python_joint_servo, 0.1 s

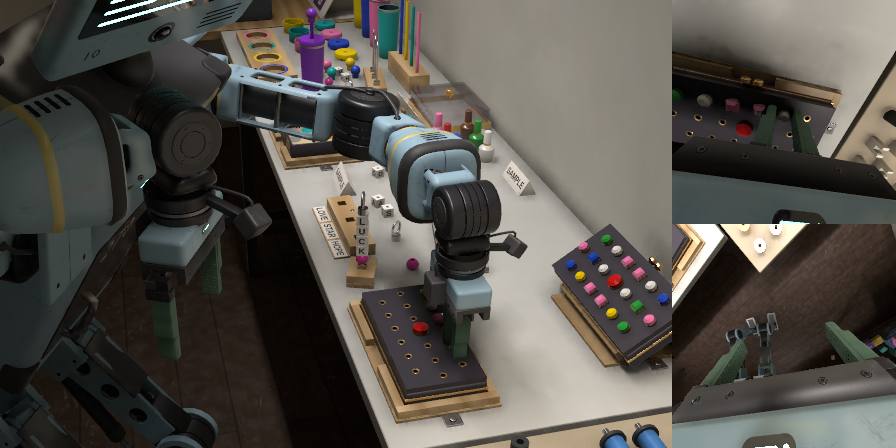R joints 24 118 34 131 -53 89 -129, 332 -314 260, 0 0 -100, 0 -100 0, 110. L joints 115 1 -84 60 82 -92 86, 585 -24 53, -1 0 -100, 45 -90 0, 23. Torso joints 355. Base. Camera 670 -1060 827, -21 84 -50, 97 24 0
right.servo_j([0.414, 2.062, 0.593, 2.281, -0.918, 1.559, -2.255])
right.gripper.move(0.110)
left.servo_j([2.005, 0.010, -1.472, 1.055, 1.437, -1.609, 1.499])
left.gripper.move(0.023)
torso.move(0.355)
base.move(0.000, 0.000, 0.000)

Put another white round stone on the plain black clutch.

left.servo_j([2.011, 0.010, -1.480, 1.054, 1.447, -1.605, 1.500])
left.gripper.move(0.029)
